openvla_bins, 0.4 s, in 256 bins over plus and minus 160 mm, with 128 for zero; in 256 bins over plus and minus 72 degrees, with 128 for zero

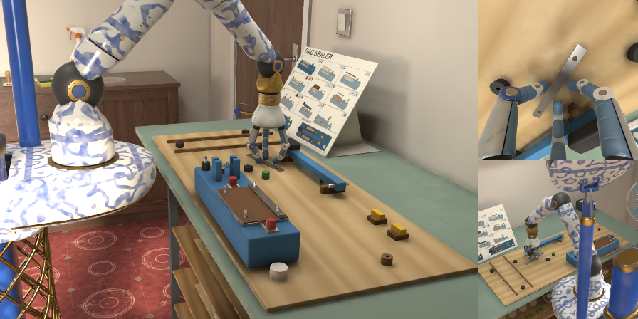R 75 -6 1405, -2 95 32, 84 -16 52, 33, tips 0 -25 146, 22 12 146, -21 12 146. Base. Camera 470, 2 -95 -32

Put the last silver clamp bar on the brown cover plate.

128 128 128 128 128 128 37 128 132 128 124 126 128 131 126 128 128 128 128
